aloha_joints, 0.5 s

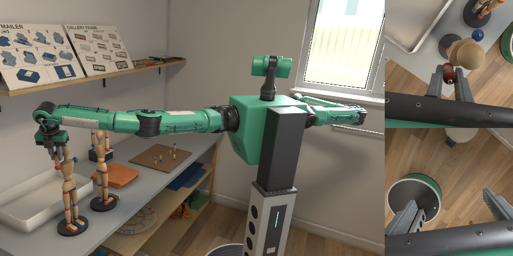R joints 23 86 -21 123 -92 94 -146, 419 -457 280, 0 0 -100, 0 -100 0, 110. L joints 74 118 -76 40 109 -96 -91, 25 962 378, 24 -6 -97, -27 -96 0, 18. Torso joints 702. Base. Camera -1159 783 927, 89 -30 -34, -30 -95 6
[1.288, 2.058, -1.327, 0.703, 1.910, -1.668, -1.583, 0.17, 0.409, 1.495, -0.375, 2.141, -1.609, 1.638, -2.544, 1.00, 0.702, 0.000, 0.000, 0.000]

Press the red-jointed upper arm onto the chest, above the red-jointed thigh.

[1.299, 2.053, -1.340, 0.700, 1.907, -1.666, -1.585, 0.00, 0.412, 1.492, -0.374, 2.141, -1.610, 1.644, -2.542, 1.00, 0.701, 0.000, 0.000, 0.000]
